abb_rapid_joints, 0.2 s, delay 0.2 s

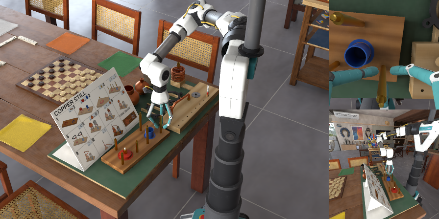R joints 71 54 -105 113 -112 67 22, 351 -182 80, -3 2 -100, -73 -68 1, 23, tips 0 -18 199, 16 9 200, -16 9 200. Torso joints 479. Base. Camera -121 1396 1496, 22 -75 -63, -96 -28 0
MoveAbsJ [71.2,53.9,-105.1,112.9,-111.6,67.0,21.9], vmax, fine, tool0;
g_MoveTo 23.3;
Set_thumb [0.0,-17.9,199.2];
Set_index [15.8,9.3,200.1];
Set_middle [-15.6,9.0,199.8];
Set_torso [479.4];
Set_base [0.0,0.0,0.0];

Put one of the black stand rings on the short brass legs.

MoveAbsJ [81.0,58.5,-102.3,120.5,-102.7,75.1,21.2], vmax, fine, tool0;
g_MoveTo 26.5;
Set_thumb [0.0,-20.9,199.2];
Set_index [17.8,10.3,199.1];
Set_middle [-17.6,10.0,198.8];
Set_base [0.0,0.1,0.0];
